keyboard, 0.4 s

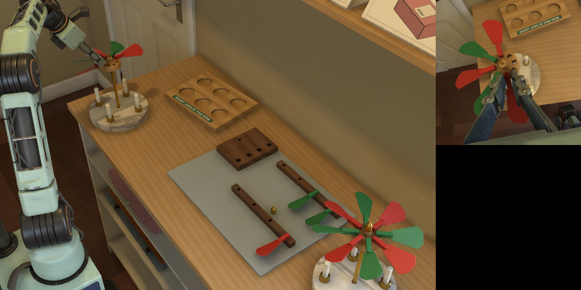R -392 921 1443, 40 85 33, 61 2 -79, 15. Base. Camera 2019, -1 67 75, 100 2 0

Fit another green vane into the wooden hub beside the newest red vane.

> r8
